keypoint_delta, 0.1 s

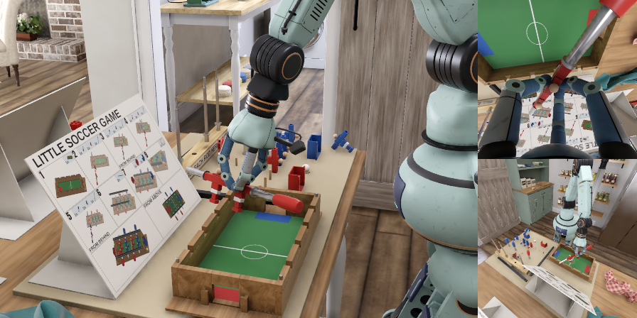R -13 474 1004, -31 95 -4, -75 -27 -61, 7, tips 0 -19 146, 8 5 143, -3 5 145. Base. Camera 661, -1 39 92, 100 2 0

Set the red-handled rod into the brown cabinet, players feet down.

R500520457517502520519507504t500521489i482489487m522484481 B500500500
